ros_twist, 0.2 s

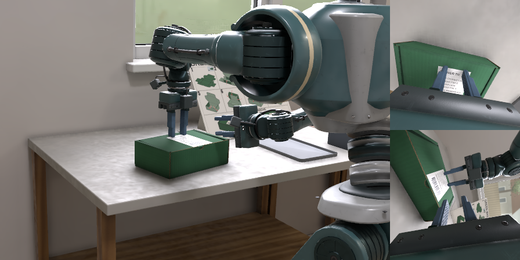R 424 -52 128, 98 1 -17, 17 -4 98, 30. L 562 -16 88, 0 0 -100, 0 -100 0, 35. Base. Camera -579 1004 465, 70 -67 -23, -69 -73 3

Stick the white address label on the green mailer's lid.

right_twist: {linear: {x: 0.016, y: -0.160, z: 0.044}, angular: {x: 0.49, y: 0.46, z: -0.17}}
right_gripper: {position: 0.041}
left_twist: {linear: {x: -0.099, y: -0.001, z: 0.043}, angular: {x: 0.00, y: 0.00, z: 0.00}}
left_gripper: {position: 0.035}
cmd_vel: {linear: {x: 0.000, y: 0.000}, angular: {z: 0.00}}
